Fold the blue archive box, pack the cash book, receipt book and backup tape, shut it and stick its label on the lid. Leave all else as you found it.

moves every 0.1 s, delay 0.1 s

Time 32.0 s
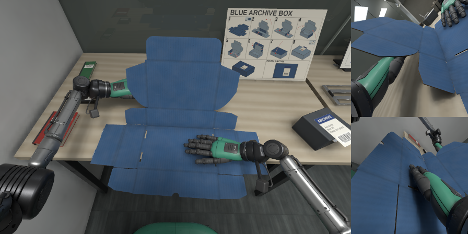C552 R532643311476597510409474531030t555604574i527643597m505654601r482645598l460623585e593597223 L466626367542587525414547482030t556396574i527356596m504347602r483356598l460377585e423588272 E500545

Rm499473522r500498501 L507489482472505494500
Rm499473522 L508489482472505493500
L508490482472505493500
Rr500499500 L507490482472505494500
Rr500499499 L507490481472505494500
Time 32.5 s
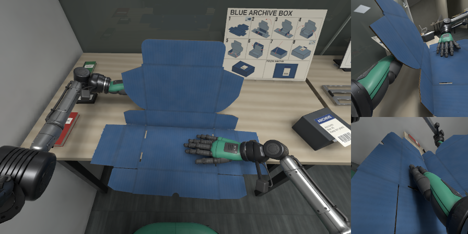C552 R532643311476596511409474531029t555604574i527643597m504654602r482644599l460623585e593597223 L470620356553582479417545467030t556396574i527356596m504347602r483356598l460377585e424583279 E500545

Ri500496504r500499499 L505489478474506495500
Rr500500498 L502488473478506497500
Rr499501497 L499485467484507500500e488510486
Ri499496505r499502496 L496487461489508501500
Rr499502495 L495491457496508502500
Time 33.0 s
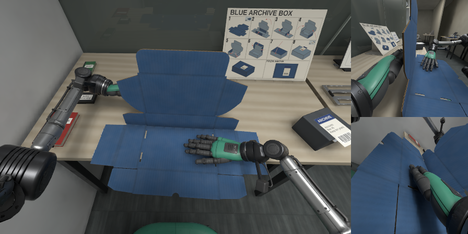C552 R532643311476596511409474531029t555604574i527643597m505654601r482645598l460623585e593597223 L471613340552566446415535460030t556396574i527356596m504347602r483356598l460377585e424582279 E500545

Ri499496505m499472522r499503494 L495499456502507503500
Rr500503494 L496506456508506504500t500501500
Ri500496504r501499501 L497515459511504504500
Rr501499503 L498526467514503503500
Rm499471522r500498504 L499533477515502503500t499500500
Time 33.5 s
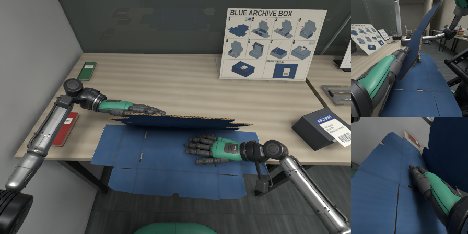C552 R532643311476597510409474531030t555604574i527644597m504654601r482647594l460623585e593597223 L469615319543574448410532472031t557397574i527356596m504347602r483356598l460377585e414592261 E500545

Rr500498503 L500534488515502503500t500501500
L501529495512501503500t499501499
L501517500t500501500
Ri500496505
Rm500471523 L500502501
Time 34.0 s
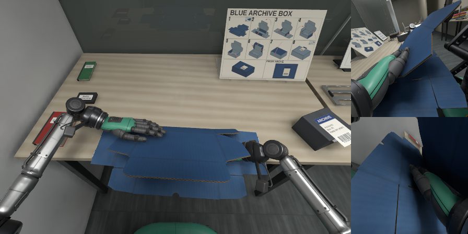C552 R532643311476597510409474531030t555604574i526644597m504654601r482645597l460623585e593597223 L469628314539584462408534480031t556397573i527356596m504347602r483356598l460377585e412595250 E500545

Lt499500502
Ri500496504r500499501
hold
Rr500499502 L500500501495500501500t499500502
L500499500488500501500
Rm500471523 L501498499483500501500
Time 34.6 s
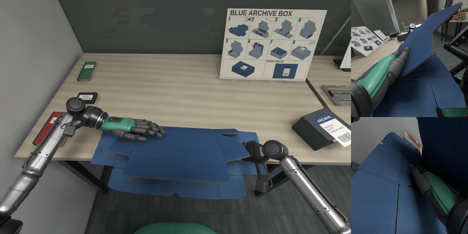C552 R532643311476597510409474531030t555604574i527644596m504654601r482646597l460623585e593597223 L468628314538583459408532479030t557397574i527356596m504347602r483356598l460377585e412595251 E500545

Rr500498502 L501498498481500501500t498500502
Rr500497503 L500499498486501502500
Ri500496505m499472523r500498502 L500500500t499499500i500501501
Rr500499501 L500501501498500501500t500499499r499501501
hold
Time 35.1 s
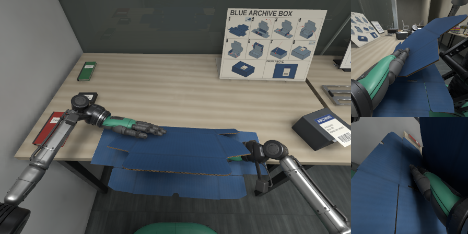C552 R532643311476597510409474531030t555604574i527644597m504654601r482645597l460623585e593597223 L468626312537572442407526473031t555396575i527356596m505345601r483354596l460377585e414594256 E500545

Ri500496504 Lt501500499m499502502r499501502
Ri500497503 Lt500500499
Ri500496504m500471523 Lt501500500i499501501r499502502
Ri500495505r500498502 Lt501500500m498502503r499502502
Lt500500501r499502502
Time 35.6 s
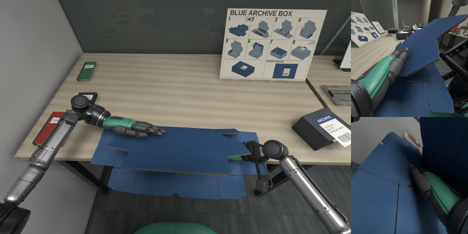C552 R532643311476597510409474531030t555604574i527644596m504654601r482645597l460623585e592597223 L468626312538572442408527473030t556396574i527356596m505346601r483354596l460377585e414594255 E500545

Rm499470523 Lt499500500m498503503
Li500501502m498502502
Lr499502503
Lm499503503
L500501501r499502502
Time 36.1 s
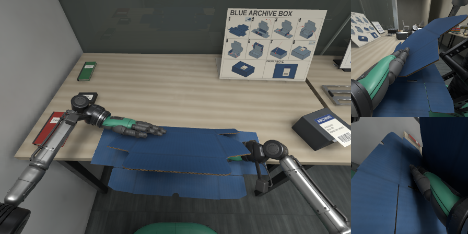C552 R532643311476597510409474531029t555604574i527643597m504654601r482645597l460623585e593597223 L468626312538572442408527473030t555396574i527356597m504346601r482354597l460377585e414594256 E500545

L501488506501500499500i500502502
L501470515504499497500
L502461527502497495500i500499499m500501501r500500499
R504515497 L503467537497496495500t501500500m501498499r500496496
Rr501499502 L504480546494495495500i500499498m501498498r501497496
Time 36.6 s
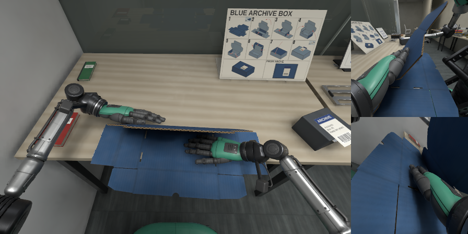C552 R532643311476597511409474531029t555604574i527643597m504654601r482645597l460623585e593597223 L469615319543571445410532471028t555396574i527357598m503349604r482359602l460377585e414593259 E500545

L505493551495494496500t499499500r501497496
L502504552499492496500t499500500r500497496
Rr500499501 L498513551504491497500m500501500r500497496
Rr500499500 L488520547509491499500t500500501m500501500
Rr500500499 L479524542513492500500t499499500m500496495
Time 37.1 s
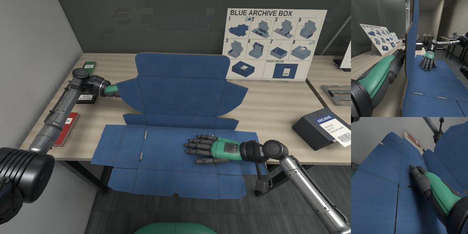C552 R532643311476596511409474531029t555604574i527643597m504654601r483645598l460623585e593597223 L470614344555566449417538459028t556397574i527357597m504351608r483358601l460377585e423583278 E500545

Rr500499501 L470524534517493502500
Ri500496505r500498502 L466520526520495505500t501500500
Rr500499501 L463515518523497508500t499500500
L461510512524499511500m500497496
Ri500496504r500499501 L461507507525500512500t497499500m500501500
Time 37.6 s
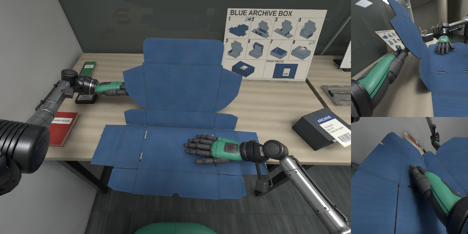C552 R532643311476596510409474531029t555604574i527643597m504654601r483645597l460623585e592597223 L454624358553582478417544466028t556396574i527357597m504349606r483358601l460377585e424572288 E500545

Ri500497504 L462506505525500512500t501500500
L463506504525500511500t501500500m500496495
Rr500499502 L463507505525500511500t502501500e476510476
Ri499493507 L463507505525500511500
Ri500496504 L463508505524500511500
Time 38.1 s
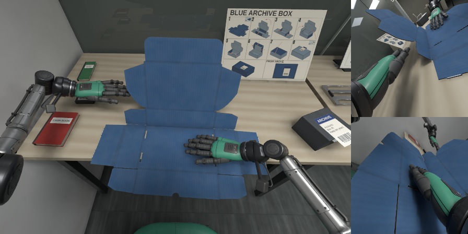C552 R532643311476596510409474531030t555604574i527644597m504654601r483645597l460623585e592597223 L434627362534592517408537484028t556396574i527357597m504350606r483358601l460377585e411579275 E500545

Ri499494506r499499501 L470506504519500509500t499500500m500501500
Ri500496503 L484504503510500505500
Ri500497503r499500500 Lm500496495
Rr500499500 L501501502m500494493
hold
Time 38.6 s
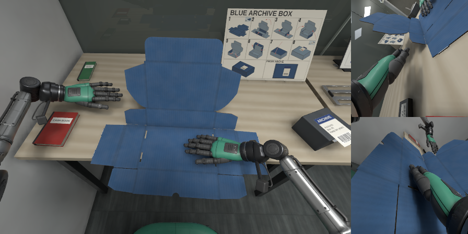C552 R532643311476597510409474531030t555604574i527643597m504654601r482645597l460623585e593597223 L424629363525589537405530492027t555396574i527357597m504351608r483358601l460377585e406581268 E500545

R504514497r500499501 L500501497499500500500
R503508497r500498502 L498502477494499499500m500501500
R503503497 L495504455489498498500
R503501495r500499502 L493504441485498498500m500497496
R503501493m500473521r500501499 L493504438485498498500m500494493
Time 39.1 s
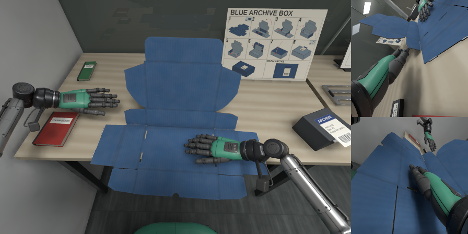C552 R532642310478597509408476531027t555604574i527641599m504651604r482643599l460623585e593597223 L422630351526592529406531487026t555396574i527357597m504353609r483358601l460377585e402584260 E500545

R503496494i500501499 L493503438485498498500
R502490497i500503497m502476517r500501499 L494505438485498498500m500496495e479495452
R499483498494502494500m503481513 L495507438486499498500m500501500
R496478498490505494500m502485509 L497509438488500497500
R490476496485510494500m501495503e495503516 L498510438490501496500m500496495
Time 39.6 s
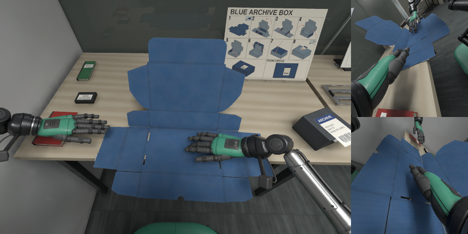C552 R531635309482598505408482534019t555604574i527643597m504633619r482645597l460623585e595595223 L419632319528596507407529476027t555396574i527357597m504352608r483358601l460377585e392583235 E500545

R485477495480514494500m500510494e489506520 L499511438492501496500
R482479494477516494500m500522484 L500512437492501496500
R482480494476517494500m500520483 L500514439492501496500
R482480494476517494500m500513488 L500518445492501495500
R482480494477517495500 L500524454491501493500m500501500
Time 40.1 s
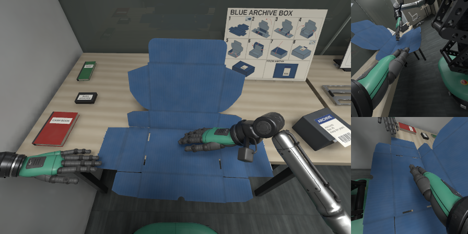C552 R524624305489596473419507558028t555604574i527643597m505650606r482645598l460623585e590598234 L419637287534594494409532473028t555396574i527357597m504349606r483358601l460377585e391580211 E500545

R482481494477517495500 L500532467489501491500
R482481494477518495500m499500499 L502537477488501489500m500496495
R482481495477518494500m499501499e486499526 L511535485488500489500m500494493
R483483494478516495500m500500499e496494527 L522529487490500491500
R488492495482513496500e504492521 L538517489493499494500
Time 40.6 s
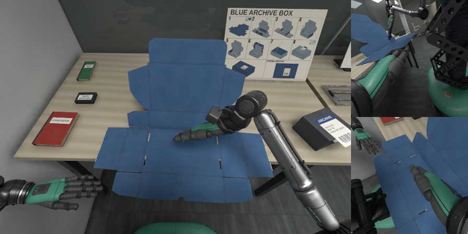C552 R515614300484579441441540570030t555604574i527643597m504654601r482645598l460623585e581600246 L423653272550584478415542467028t555396574i527357597m504350606r483358601l460377585e396584209 E500545

R493503497488509498500e508493512 L552507489496497497500m500501500
R497514499494505499500e511494504 L560501490497496498500
R499521500e509496498 L562499491498497498500m500497495
R500524500 L558498493499497498500
R500523501 L554497494499498499500
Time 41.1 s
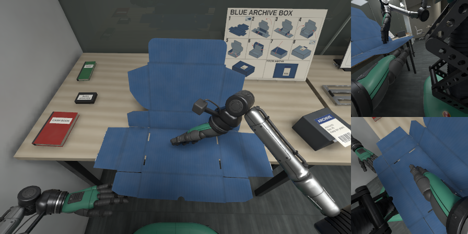C552 R511618299480570432449552569029t555604574i527643597m505653602r482645598l460623585e584597252 L450656268555579474419544461027t555396574i527357597m504351608r483358601l460377585e403588204 E500545

R501517500 L550497495
Rm499499501r496500500 L545497498
R500510499m497499502r494499501 L528498501m500501500
Rr493499501 Lm500497496
Rm496499501r491498502 Lm500496494
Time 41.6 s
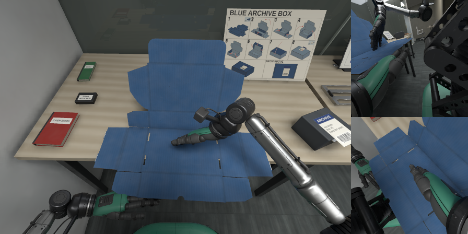C552 R512621300478574437449547573029t555604574i527643597m507653602r490646596l460623585e586597250 L470655266555579474419543460027t555396574i527357597m504352608r483358601l460377585e410591200 E500545

Rm495500501r490498502 L499500501m500494492
Rm495500500r490498502 Lm500495493
Rm495500500r489498502 Lm500496493
Rm494501499r488497503 Lm500496493
Rm494500500r488497503 L499499502m500496493
Rm495501499r487497504 Lm500497493
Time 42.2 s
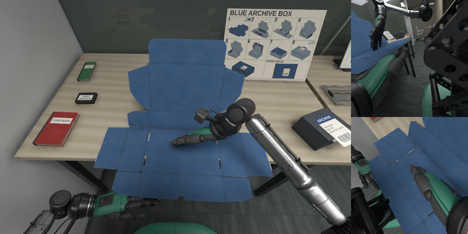C552 R511621300477574437449546573029t555604574i527643597m505654602r488646596l460623585e586597250 L470655266556579474419544460029t555396574i527357597m504348604r483358601l460377585e410591200 E500545

Rm495498501r487496504 Lm500501498
Rm496498501r486497503 Lm500500496
Rm497499501r485498501 Lm500496493
Rm497500500r485497502 L499500502m500496495
Rr484496502
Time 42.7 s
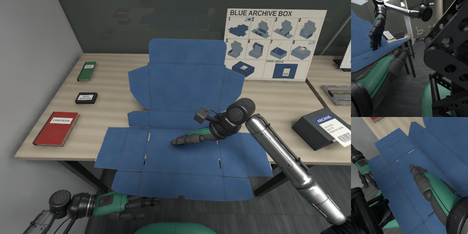C552 R511621300478575437449545573029t555604574i527643597m503654602r487645597l460623585e586597250 L470654266556579474419544460030t555396574i527357597m504346598r483358601l460377585e410591200 E500545

Rm498499500r483496502 Lm500499500
Rm499499501 L501498501500499500500
Rr482495503 L509490497503498500500m500500501
Rm500499502r482495503 L519480494505497501500m501500501
Rm501499501r481495503 L525473495509496502500m502500501
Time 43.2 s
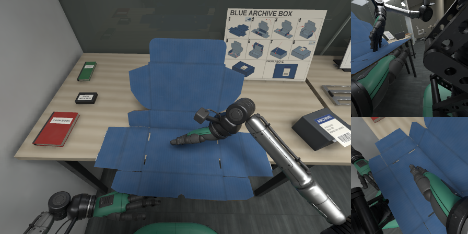C552 R511621300478575438448545573029t555604574i527643597m502654601r485646596l460623585e586597249 L472652265556580476420544459030t555396574i527357597m503346600r483358601l460377585e411591199 E500545

Rr481494504 L524470501512495504500
Rm502499501 L519472512516495505500
L515476522520495507500l501500501
Rr482492506 L509484530523496508500m499500501l501499500
Rm501500500r483490508 L503490534523498509500l500498498
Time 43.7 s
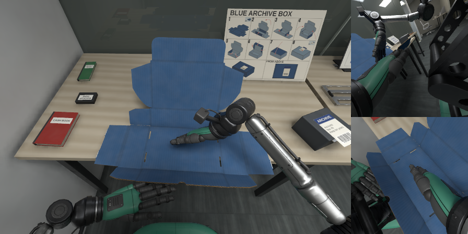C552 R511621301478575438448545573029t555604574i527643597m504653602r481649592l460623585e586597250 L482640270549587502419546464030t555396574i527357597m505346600r483358601l461381589e414586189 E500545

Rr485490509 L497495537521502510500l498494493
Rr486488511 L494497538519506512500m500501501l497493491
Rm500499501r488485515 L492501539517508512500l495492491
Rr489483517 L492503538514508511500l495494492
Rr490482518 L493505533509508510500l495496494
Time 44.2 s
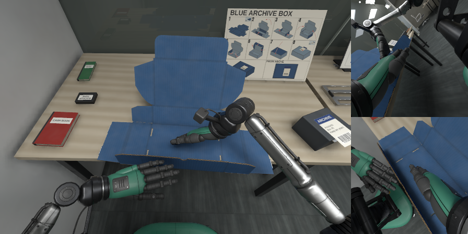C552 R511621301478575438448545573029t555604574i527643597m505653602r477651588l460623585e586597250 L479639288534590528409539486029t555396574i527357597m504347602r483358601l464377585e413591196 E500545

Rr491481519 L493506528503507510500l495498496
Rr492480520 L495505519500505507500l494497496
R502509496m500501500r493479521 Ll494498498
Rr493478521 Lr498498497l494500499
Rr494478521 L499503501r497498497l495503504
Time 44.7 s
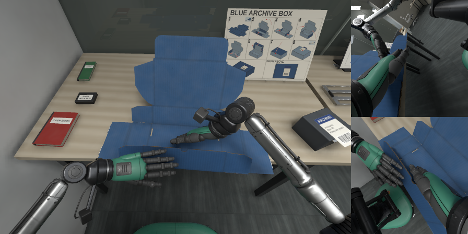C552 R511621301478576438448545573029t555604574i527643597m505654602r477650590l460623585e586597250 L477640298527591532405530497029t555396574i527357597m504347602r485357600l460372578e410595209 E500545

Rm500501499r495477522 Ll496504505
Rm500501498r495477522 Lr497497496
Rr496476522 Lr497497495l498504504
Rr496478521 Lr498497495l499503504
Rm500501498r497477521 Lr498497495l500503503
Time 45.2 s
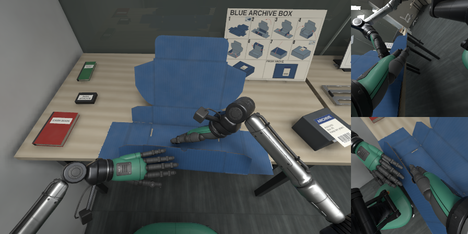C552 R511621301478576439449544573029t555604574i527643597m505652604r478649592l460623585e586597250 L477640298527591532405530497029t555396574i527357597m504347602r482357600l457375582e410595209 E500545

Rm500501498r498476522 Lr499497494l500503503
Rm500502497r498475522 Lr499496493l500503503
Rr498474522 Lr499496492l500503503
Rm500503496 Lr499495492
Rr497474521 L499503499497499500500r501499498
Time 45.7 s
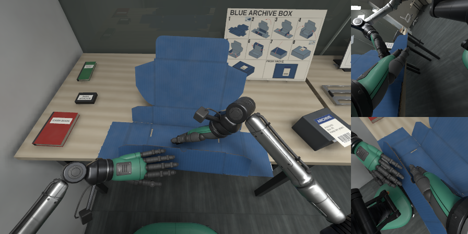C552 R512621302478576439449544574028t555604574i527643597m505651606r482646595l460623585e586597250 L477640298527591532405530497029t555396574i527357597m504347602r481353595l459376583e410595209 E500545

Rr497474521 L502501486495495496500r501502504l500503503
L505498470493490490500l500502502
Rr496475520 L507498460488488487500r501503504
L506500458483489487500
Rr494476518 L501504462480492488500e506486471
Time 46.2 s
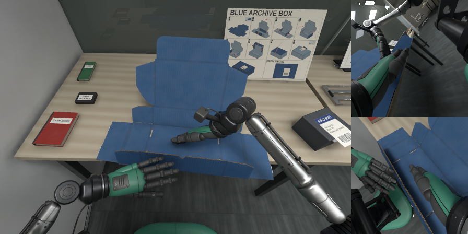C552 R512621302477576439450544574028t555604574i527643597m505651606r484643599l460623585e586597250 L480639286536589526411542481029t555396574i527357597m504347602r482355598l460377584e412591198 E500545

Rr494477517 L493506466480496489500l500501501
Rr493478516 L479505476486500493500l500500501
Rr492480515 L464503487494503499500l500501502
L454499499505505507500l500499500
L449495508514506512500
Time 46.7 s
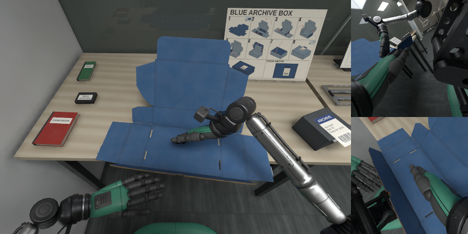C552 R511621302477576439449544574028t555604574i527643597m505651606r485641601l460623585e586597250 L470640272545589509417546469029t555396574i527357597m504347602r482355598l460378586e410583188 E500545

Rr491482514 L447492513519507515500
Rr491483513 L447492514521508515500
Rr490483513 L447492514521508516500l500500499
L449493513520507515500
Rr489484512 L465495509514504510500l501500500
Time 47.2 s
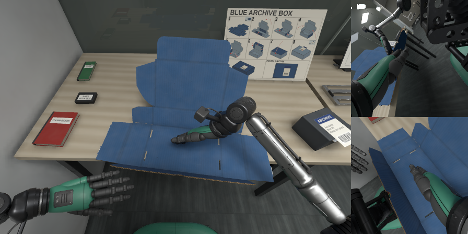C552 R511621301477576439449544574028t555604574i527643597m505651606r484642601l460623585e586597250 L443636279525590535405529493029t555396574i527357597m504347602r482355598l460377585e404576186 E500545

hold
Rr489485511 L498501502
hold
Rr488486510 L500500501
R501509495r488487510 L488498501496498501500
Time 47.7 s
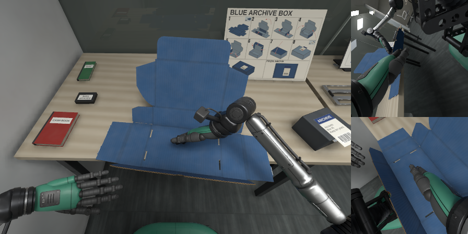C552 R511621301477576439449544574028t555604574i527643597m505651606r484642600l460623585e586597250 L436635281521588542403524498029t555396574i527357597m504347602r482355598l461377585e404575185 E500545

R500504497 L464494502487494501500
R498502499 L448491506479489501500
R494502499r489487510 L448489511476486502500
R491503497r491489509 L465488517477485503500
R489505495r492490507 L488487525479483505500
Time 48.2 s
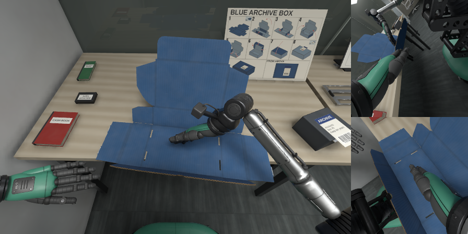C552 R510619301478574437449547572028t555604574i527643597m505651606r477640602l460623585e585597251 L417632282515597519404519477029t555396574i527357597m504347602r482355598l461377585e396572190 E500545

R489508495r495492506 L506486533480481506500
R492511494r498492506 L516486538480480506500e469482548
R496514494r502494505 L518487540480480506500
R499517493r504497504 L520488540480480506500
R500518493r505496505 L518489537482481506500
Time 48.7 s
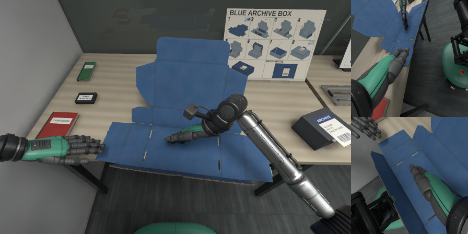C552 R507619302478576439451546575028t555604574i527643597m505651606r471638602l460623585e583597253 L420625299504599486417496445029t555396574i527357597m504347602r482355598l461377585e380564212 E500545

Rr505497504 L512491531486484505500
Rr505498503 L508493526489487504500
Rr505498503 L509495524489488503500e511526526
Rr504498503 L511496529488488503500e519538532
Rr504497503 L513497538487486504500e526540543
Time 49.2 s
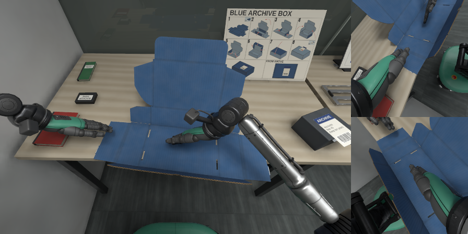C552 R507621301477577440452545575028t555604574i527643597m505651606r480644598l460623585e584598251 L427620312502593464434474429029t555396574i527357597m504347602r482355598l461377585e377559235 E500545

L513503544490489504500
Rm499502497r500495506 L510512545495494502500
Rm499502496r498494507 L505521532
Rm498503496 L501525515500500500500
Rm497503495r497493507 L499520498501499501500
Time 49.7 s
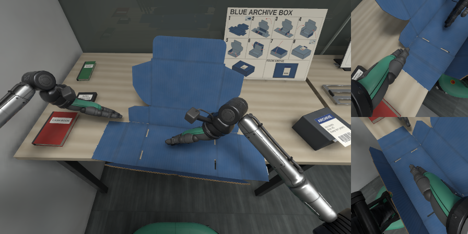C552 R507621300477575438450546574028t555604574i527643597m506651605r488647596l460623585e583598251 L432625328504588452445462426029t555396574i527357597m504347602r482355598l461377585e390574255 E500545

Rm497503495r496493508 L499510488501497500500
Rm496503495 L499504481500495500500
Rm496503494r495492509 L498502479499494500500
Rm496503494r494493508 L498502479499494500500
Rm496503493r491492508 L499502479499495500500m500504504
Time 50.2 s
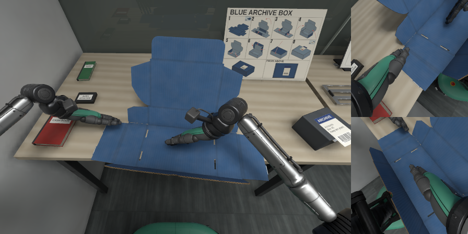C552 R507621300477575437450546573028t555604574i527643597m506652604r488647596l460623585e583598251 L432628322507589454450463421031t555396574i527357597m504344598r482354596l461377585e387574249 E500545

Rm495504492r490492508 L499496484499496500500m500505505r500502502
Rm495503493r489492508 L499488492
Rr488491508 L499482499m500504504r500502503
Rm501501500r487491508 L500478503m500500501r500500501
Rm503501501r486491508 L500483503m500499500r500500499
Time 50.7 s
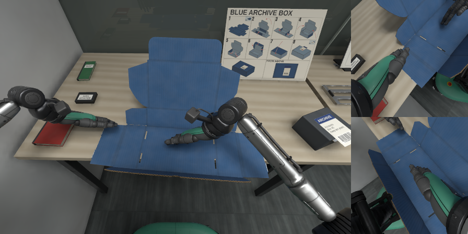C552 R507621300477575437449546573031t555604574i527643597m501656596r488645597l460623585e583598251 L431623317509589454454463419028t555396574i527357597m504349603r482355598l461377585e383570243 E500545

Rm503500502r486491509 Lm500498499
Rm502497505r485490509
Rm501496505r487491509 Lr500501500
Rr486491509 Lr500501500
Rr486491508 Lr500497496
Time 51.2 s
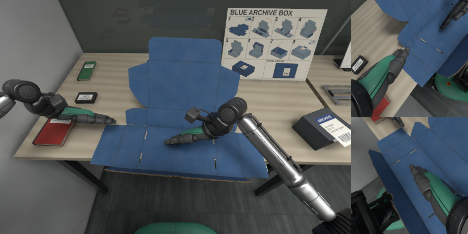C552 R506621300478575438449545573029t555604574i527643597m505654601r487645597l460623585e583598251 L431620317509588454454463419030t555396574i527357597m504346602r483359603l461377585e383568244 E500545

Rr485491508 Lm500500499
Rr484491508 L499501503498500491500
L496503505495500477500m500500499
Rr483490508 L493506507493500467500l499500500
Rr482491507 L493507507493500463500
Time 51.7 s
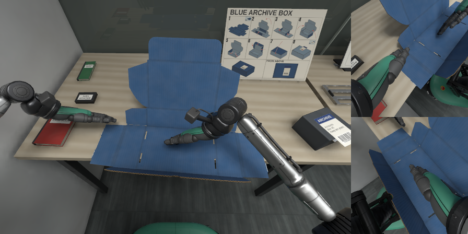C552 R506621300478575437448545573029t555604574i527643597m505653602r487645597l460623585e583598251 L431620318526583451447469421030t555396574i527357597m504347601r483358602l461377585e383570243 E500545

Rr482491507 L495506509491498466500m500500501
Rr482490507 L498503512488496471500
Rr481490507 L501499517483495477500
L504495521479493483500
Rr481490507 L506492524476492487500
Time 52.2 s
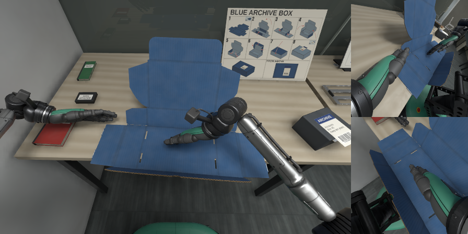C552 R506621300478575438448545573029t555604574i527643597m505653602r484645597l460623585e583598251 L432620323565547440440483422030t555396574i527357597m504347602r483358602l460377585e393580251 E500545

L507491524475492490500
L508491524475492490500
L508491523475492490500
Rr481490507 L509492522475492490500
L511492520477493491500
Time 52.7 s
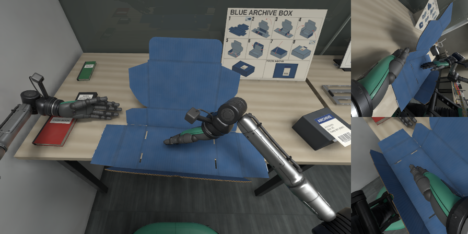C552 R506620300478575438447544573029t555604574i527643597m505653602r483645597l460623585e583598251 L436613334579506439446461425030t555396574i527357597m504347602r483358602l460377585e403580267 E500545

L518494511483495493500
L527496499490497496500
L526496483
L516494468500500500500
L510490460504502501500e476509452
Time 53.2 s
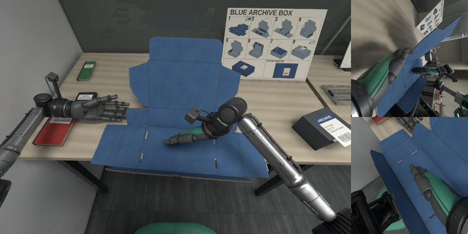C552 R506620300478575438447544573029t555604574i527643597m505653602r482645597l460623585e583598251 L446609334583487445447450431030t555396574i527357597m504347602r483358601l460377585e406584266 E500545

L513488460508505503500r499497496
L523488467511509505500r499497495
Rr484489508 L533492476512514505500m500499499r499497495
Rr485489508 L540498490511517505500m501499499r500501500
L541506505510518504500m501499499
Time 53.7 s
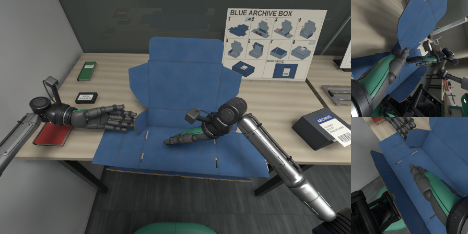C552 R506620300478576438448544573029t555604574i527643597m505653602r480645597l460623585e584598251 L457605317574503433440458432030t555396574i527357597m504345601r483357600l460377585e399586249 E500545

Rr486489508 L536511516507513503500m501501501r500497496
L530513520503507501500
Rr486490508 L520510515
L510506508m500500499
Rr487490508
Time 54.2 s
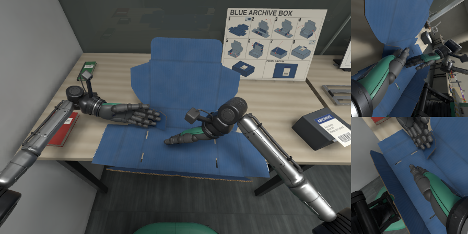C552 R506620300478576439448544573029t555604574i527643597m505653602r481645597l460623585e583598251 L471610322562510422431461439029t555396574i527357597m505347603r483358601l460377585e409588263 E500545

Lm500500499r500501501
Lr499497496
Rr488490508 Lm500501500
hold
Lm499501500
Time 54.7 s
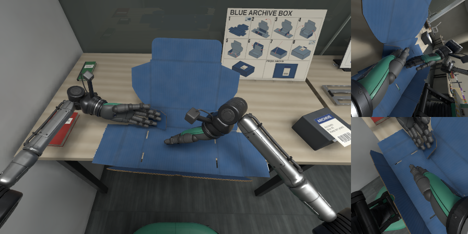C552 R506620300478576439448544573029t555604574i527643597m505653602r481645597l460623585e583598251 L471610322562511423431461439029t555396574i527357597m505349603r482358602l460377585e410588263 E500545

Rr489490508 Lm499499499r500497496
Lm499498498
L500502503m499497498
Rr490490509 L500505507
L500507511
